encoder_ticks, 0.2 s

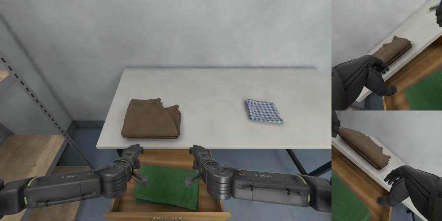R joints 42 50 -88 130 -7 -72 91, 414 -110 878, 23 10 -97, 97 7 24, 44, tips 12 11 105, 18 67 105, 3 68 105, -11 67 103, -23 69 92. L joints 38 49 -83 129 -7 -72 87, 417 107 878, 23 -11 -97, -97 7 -24, 44, tips 13 -11 104, 18 -67 105, 3 -68 105, -11 -67 102, -23 -70 92. Torso joints 782. Base. Head 0 46. Camera 134 1 1453, 70 0 -72, 0 -100 0
2527,2620,1047,3523,1965,1224,3078,44,12,11,105,18,67,105,3,68,105,-11,67,103,-23,69,92,2484,2608,1101,3516,1969,1228,3043,44,13,-11,104,18,-67,105,3,-68,105,-11,-67,102,-23,-70,92,782,0,0,2048,2049,2568

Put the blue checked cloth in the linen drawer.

2527,2625,1047,3524,1964,1229,3080,44,13,11,105,18,68,105,3,68,105,-11,68,103,-23,69,92,2485,2603,1101,3515,1969,1223,3041,44,13,-11,104,18,-67,105,3,-68,105,-11,-68,102,-23,-70,92,782,1,-14,2047,2049,2568
